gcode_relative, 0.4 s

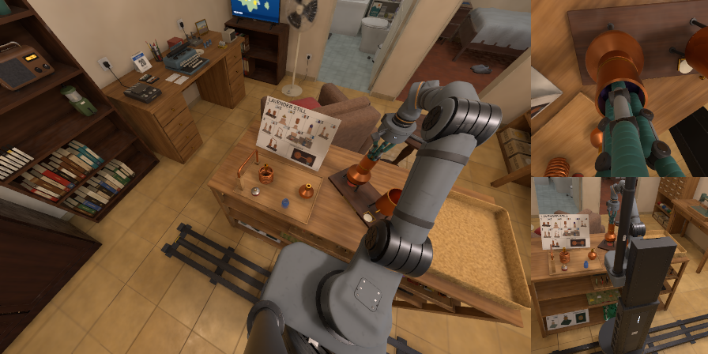R 649 -18 1044, 0 0 -100, 0 -100 0, 13. Base. Camera 3 198 1660, 48 23 -85, 43 -90 0

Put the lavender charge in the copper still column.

G91 G1 X0.2 Y0.4 Z-3.5 A0.0 B0.0 C0.2 S8.4
